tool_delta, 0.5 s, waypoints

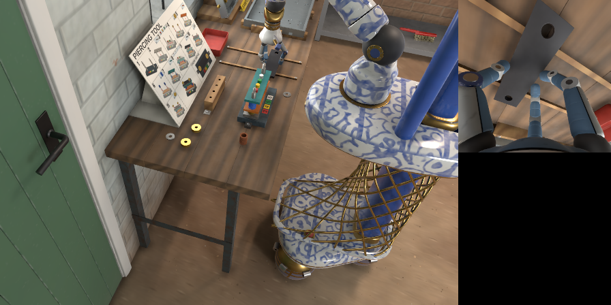R 207 958 1354, 1 100 -2, -96 2 29, 43, tips 0 -53 146, 14 10 148, -15 10 147. Base. Camera 1745, 4 75 66, 100 -5 0

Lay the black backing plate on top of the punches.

R500500501500500500479t500500500i492493499m506495500 B500500500
